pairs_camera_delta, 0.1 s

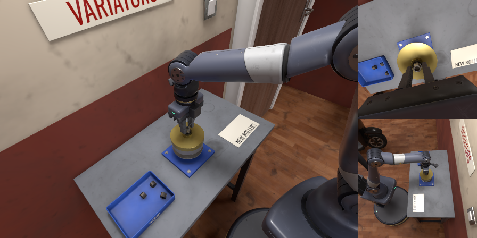R 28 27 640, 5 70 71, 69 -54 48, 27. Camera 631, -6 -70 -71

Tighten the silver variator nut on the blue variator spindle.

position x=+0 y=+0 z=+0 rotation rx=-1.4 ry=-20.5 rz=-21.2
